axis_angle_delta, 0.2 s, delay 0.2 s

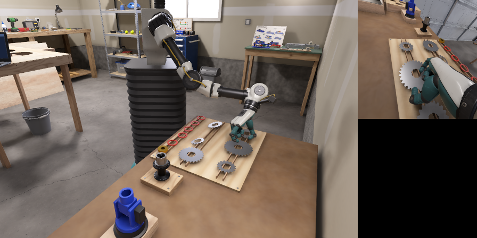R 396 -593 818, 13 -32 -94, -93 -37 0, 30, tips 16 16 107, 16 79 108, 6 44 74, -10 41 66, -21 39 60. Base. Camera 138 -1354 1300, -2 90 -44, 100 2 0

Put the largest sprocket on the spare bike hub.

position: -0.1 0.4 0.3; rotation: 0.33 0.42 0.85 5.7; thumb: -0.1 0.0 0.1; index: 0.0 -0.1 0.0; middle: 0.0 0.0 0.0; ring: 0.0 0.0 0.0; little: 0.0 0.0 0.0
base: 0.0 0.0 0.0
